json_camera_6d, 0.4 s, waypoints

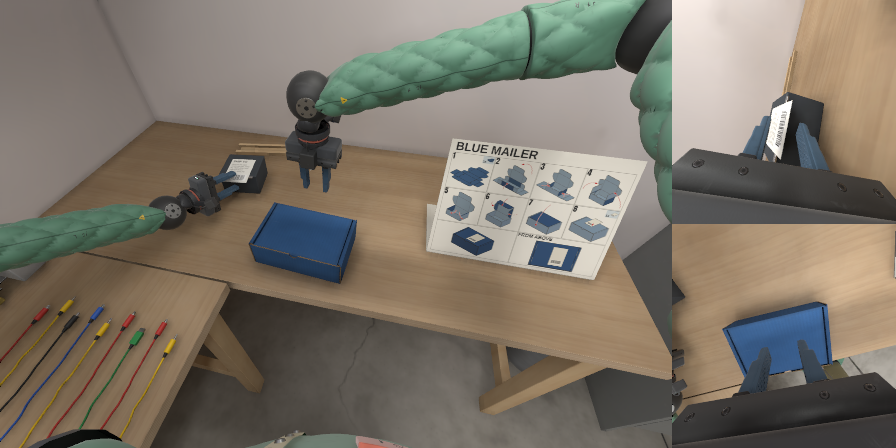R -47 -94 690, 0 66 75, 96 22 -19, 38. L -314 -129 885, 56 -48 67, -2 80 59, 36. Base. Head 2 48. Camera 656, 0 -66 -75
{"right": {"position": [-0.047, -0.094, 0.690], "rotation": [0.288, -0.720, 0.631, 0.958, 0.217, -0.188], "gripper": 0.038}, "left": {"position": [-0.314, -0.129, 0.885], "rotation": [0.827, 0.345, -0.444, -0.016, 0.804, 0.595], "gripper": 0.036}, "base": [0.000, 0.000, 0.000], "head": [0.034, 0.837]}

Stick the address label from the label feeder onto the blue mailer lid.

{"right": {"position": [-0.046, -0.094, 0.690], "rotation": [0.288, -0.723, 0.628, 0.958, 0.217, -0.188], "gripper": 0.038}, "left": {"position": [-0.313, -0.128, 0.886], "rotation": [0.824, 0.345, -0.450, -0.017, 0.809, 0.588], "gripper": 0.000}, "base": [0.000, 0.000, 0.000], "head": [0.036, 0.836]}
